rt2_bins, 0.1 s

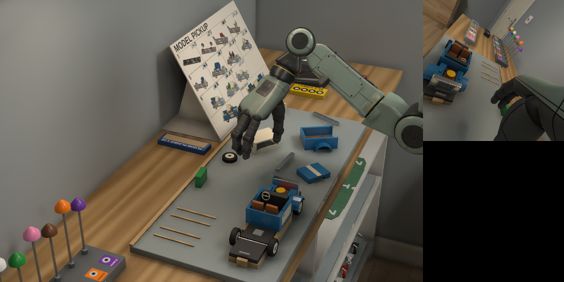R 558 152 111, 8 2 -100, 23 97 4, 95, tips 20 -3 149, 31 112 150, 8 111 150, -13 48 80. Camera -189 1366 937, 51 -70 -50, -81 -59 -2

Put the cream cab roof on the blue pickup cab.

0 139 109 125 127 131 120 52 128 128 128 128 128 128 128 127 128 128 128 128
